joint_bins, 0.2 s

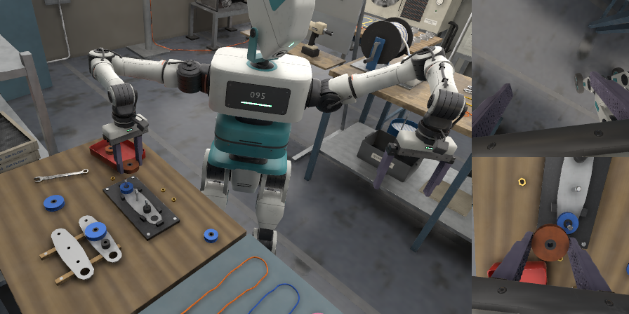R joints 76 93 -68 131 -85 95 -13, 303 -384 93, 1 0 -100, 77 -64 1, 57. L joints -12 125 18 96 124 -90 16, 399 429 242, 0 0 -100, 0 -100 0, 128. Torso joints 370. Base. Camera 1155 -7 845, -79 -3 -61, -11 99 9

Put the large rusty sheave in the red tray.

123 170 121 144 131 111 103 94 128 128 128 128 128 128 128 255 128 128 128 128
